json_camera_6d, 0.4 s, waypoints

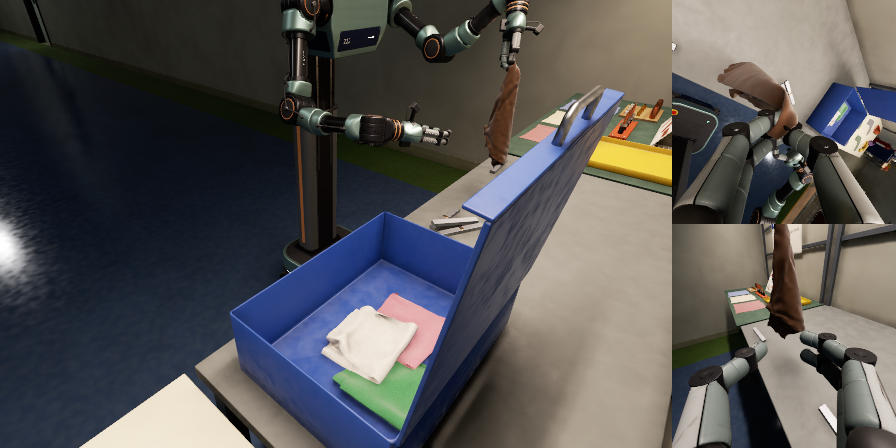R 315 -273 1187, 91 -4 40, 37 50 -79, 36, tips 0 -27 145, 12 25 146, -12 26 147. L 515 -469 1171, -13 99 3, -7 2 -100, 0, tips 0 -10 140, 12 1 144, -12 4 143. Base. Camera 1458, 0 -84 -54
{"right": {"position": [0.315, -0.273, 1.187], "rotation": [0.169, -0.867, -0.469, 0.367, 0.497, -0.786], "gripper": 0.036, "thumb": [0.000, -0.027, 0.145], "index": [0.012, 0.025, 0.146], "middle": [-0.012, 0.026, 0.147]}, "left": {"position": [0.515, -0.469, 1.171], "rotation": [0.989, 0.127, -0.070, -0.073, 0.022, -0.997], "gripper": 0.000, "thumb": [0.000, -0.010, 0.140], "index": [0.012, 0.001, 0.144], "middle": [-0.012, 0.004, 0.143]}, "base": [0.000, 0.000, 0.000]}

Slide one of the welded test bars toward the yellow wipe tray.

{"right": {"position": [0.315, -0.273, 1.187], "rotation": [0.169, -0.867, -0.469, 0.367, 0.497, -0.786], "gripper": 0.036, "thumb": [0.000, -0.027, 0.145], "index": [0.012, 0.026, 0.147], "middle": [-0.012, 0.026, 0.147]}, "left": {"position": [0.515, -0.469, 1.171], "rotation": [0.989, 0.127, -0.069, -0.072, 0.022, -0.997], "gripper": 0.000, "thumb": [0.000, -0.026, 0.127], "index": [0.012, 0.019, 0.133], "middle": [-0.012, 0.020, 0.132]}, "base": [0.000, 0.000, 0.000]}
